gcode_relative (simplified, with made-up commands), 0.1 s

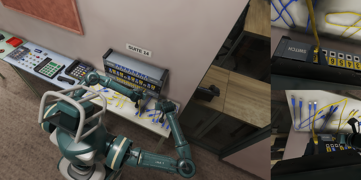R 445 -304 1011, 49 21 -85, -39 92 0, 14. L 562 -121 902, 72 0 -69, 1 100 0, 14. Base. Camera -128 -345 1929, 54 23 -81, 44 -90 4

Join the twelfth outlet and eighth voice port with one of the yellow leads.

T1 G91 G1 X0.0 Y0.0 Z0.0 A0.0 B0.0 C0.0 S0.0
T2 G91 G1 X3.3 Y0.0 Z-1.0 A0.0 B0.0 C0.0 S0.2
